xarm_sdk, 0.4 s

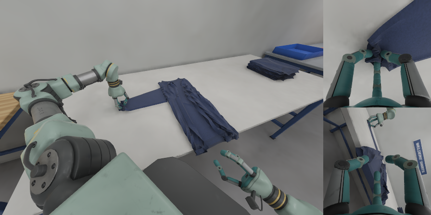R 377 -12 48, 12 99 0, 76 -10 64, 45, tips 0 -31 147, 26 15 146, -27 15 146. L 314 596 16, 0 0 -100, 94 -35 0, 23, tips 0 18 146, 18 -11 146, -18 -10 146. Base. Head 41 43. Camera 86 55 484, 55 48 -68, 65 -76 0
right.set_servo_cartesian([377.2, -11.7, 48.3, 89.6, -49.8, 173.1])
right.set_gripper_position(271)
right.move_thumb(0.0, -30.7, 146.7)
right.move_index(26.4, 15.4, 146.3)
right.move_middle(-26.5, 15.4, 146.1)
left.set_servo_cartesian([313.9, 596.3, 15.9, -179.9, 0.2, 69.5])
left.set_gripper_position(140)
left.move_thumb(0.0, 18.1, 146.4)
left.move_index(17.7, -10.5, 146.4)
left.move_middle(-17.7, -10.4, 146.4)
base.move(0.0, 0.0, 0.0)
head.move(40.5, 43.0)

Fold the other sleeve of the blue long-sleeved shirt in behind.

right.set_servo_cartesian([377.2, -11.3, 48.3, 89.6, -49.8, 173.1])
right.set_gripper_position(275)
right.move_thumb(0.0, -30.9, 146.4)
right.move_index(27.2, 15.2, 146.6)
right.move_middle(-27.1, 16.2, 146.4)
left.set_servo_cartesian([316.6, 595.0, 13.1, -179.7, 0.2, 69.5])
left.set_gripper_position(61)
left.move_thumb(0.0, 12.0, 146.4)
left.move_index(11.2, -6.9, 146.4)
left.move_middle(-12.4, -7.6, 146.4)
base.move(0.0, 0.3, 0.0)
